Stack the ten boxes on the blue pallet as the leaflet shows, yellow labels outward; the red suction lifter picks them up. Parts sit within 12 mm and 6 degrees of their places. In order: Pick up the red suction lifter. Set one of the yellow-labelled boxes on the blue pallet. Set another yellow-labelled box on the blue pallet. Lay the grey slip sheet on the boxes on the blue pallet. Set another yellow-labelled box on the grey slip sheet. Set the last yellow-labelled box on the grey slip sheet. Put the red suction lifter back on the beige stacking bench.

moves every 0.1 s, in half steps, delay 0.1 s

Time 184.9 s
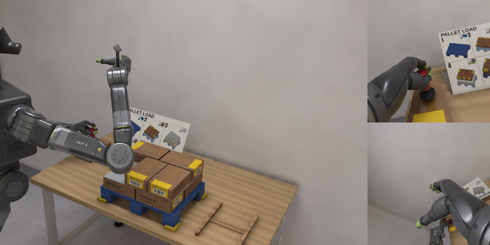C525 R433614641431503572572502569096t515488623i521606624m504606625r487607622l472604602e457671537 L390750731565573523473550418000t521442615i524434623m506428624r491471582l482468568e279703683

L498514502496500503500e507496505
L500506502492500503500
L498506502
L501504504494500501500
L498494502
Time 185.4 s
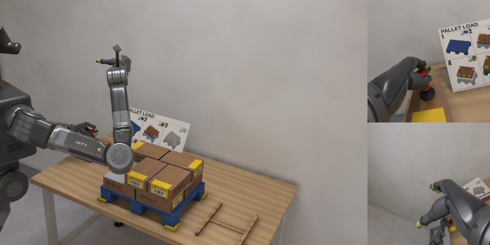C525 R433613640431503572572502569096t515488623i521606624m504606625r487607622l472604602e457671537 L390751732563575520472547416000t521442615i524434623m506428624r491470581l482468568e280701685

L498480500500500500500
L498460498504500499500
L500440498
L499434496
L497438496502500500500
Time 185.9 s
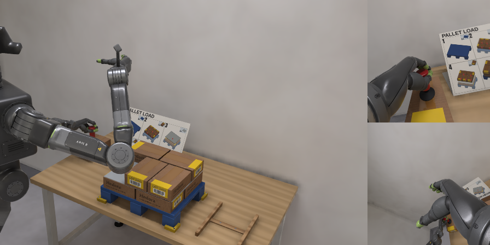C525 R433614641431503572572502569096t515488623i521606624m504606625r487607622l472604602e457671537 L390742732564574521472547416000t521442615i524434623m506428624r491470582l482468568e278697687

L497460496
hold
hold
hold
hold
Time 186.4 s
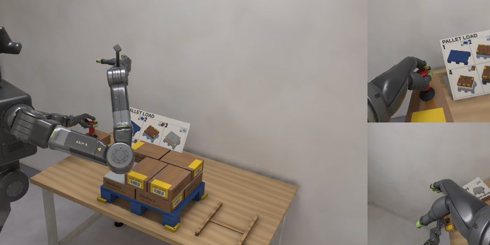C525 R433614641431503572572502569096t515488623i521606624m504606625r487607622l472604602e457671537 L390738732564574521472547416000t521442615i524434623m506428624r491470582l482468568e277695688

hold
hold
L496478476e493490505
L493464452e487486506
L492454422e484490503
L491454404e485498497
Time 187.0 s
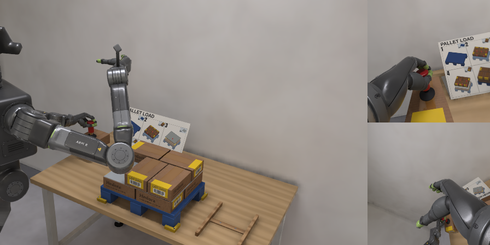C525 R433614641431503572572502569096t515488623i521606624m504606625r487607622l472604602e458671537 L389733724564574521473547416000t521442615i524434623m506428624r491470582l482468568e274693689

L494460389e492508491
L496466387e502518487
L500472386e513528483
L504472387e525536481
L510470386e539542477
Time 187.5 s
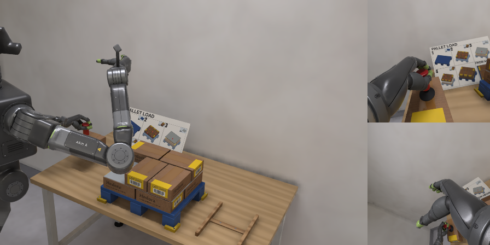C525 R433614641431503572572502569096t515488623i521606624m504606625r487607622l472604602e458671537 L389726696564574521473547416000t521442615i524434623m506428624r491470582l482468568e275699686

L516470387e552550470
L527468388e567554466
L534468392e580556459
L542468397500500500500e591554453
L549470402e600548447
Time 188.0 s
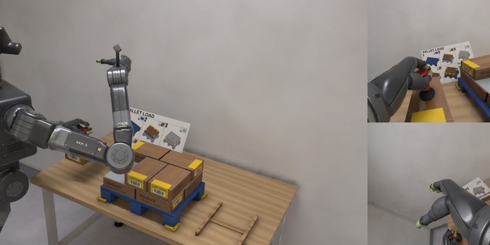C525 R433614641431503572572502569096t515488623i521606624m504606625r487607622l472604602e457671537 L398719670563574521473547416000t521442615i524434623m506428624r491470582l482468568e293712677

L559468408e605538442
L563468411e609530440
L570470416e611520437
L575470419e608510436
L580474423e604498435
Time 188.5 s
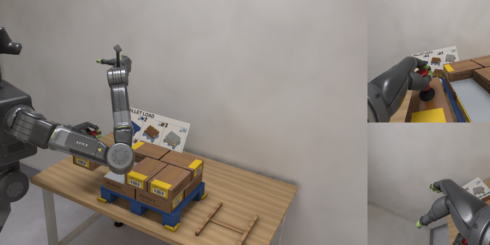C525 R434614641431503572572502569096t515488623i521606624m504606625r487607622l472604602e458671537 L416712648563574521473547416000t521443615i524434623m506428624r491470582l482468568e320719662

L580478427e598490436
L583484432e598476448
L584486434e602454467
L571488445e595442485
L552490460500500500500e574446495
